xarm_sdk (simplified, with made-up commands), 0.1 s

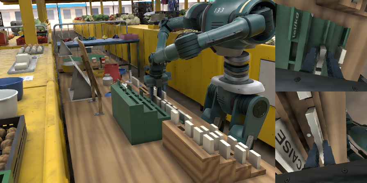R 250 -287 55, 0 18 -98, -100 0 0, 11. L 364 -109 95, -1 -17 -98, -100 0 1, 26. Base. Camera 822 1101 516, -28 -92 -29, -95 30 -5
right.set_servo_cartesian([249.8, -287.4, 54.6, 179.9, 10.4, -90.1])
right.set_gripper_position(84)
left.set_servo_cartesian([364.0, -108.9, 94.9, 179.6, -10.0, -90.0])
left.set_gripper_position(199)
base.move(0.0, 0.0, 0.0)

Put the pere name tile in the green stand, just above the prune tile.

right.set_servo_cartesian([250.7, -287.0, 76.6, 180.0, 10.4, -90.1])
right.set_gripper_position(0)
left.set_servo_cartesian([364.0, -108.9, 115.9, 179.5, -10.0, -90.0])
